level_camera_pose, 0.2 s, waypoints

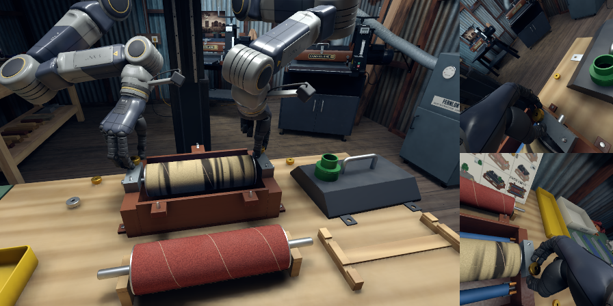R -220 280 480, 1 100 0, -35 1 -94, 27, tips 15 26 124, 23 68 125, 6 68 125, -10 40 66, -22 39 59. L 74 280 532, 0 100 0, -26 0 -97, 28, tips 15 -25 124, 24 -68 126, 7 -68 126, -10 -40 66, -22 -39 60. Base. Camera 397, 0 48 88, 100 0 0
R445570370501600500465501406027t500500500i500500500m500500500r500500500l500500500 L519570383500600500474500403028t500500500i500500500m500500500r500500500l500500500 B500500500

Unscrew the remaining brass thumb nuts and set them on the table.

R445570370500600501456501410019t500504500i500496500m501494500r500500501 L519570383500600500465500406006t500495500i500507500m500507500r500500499
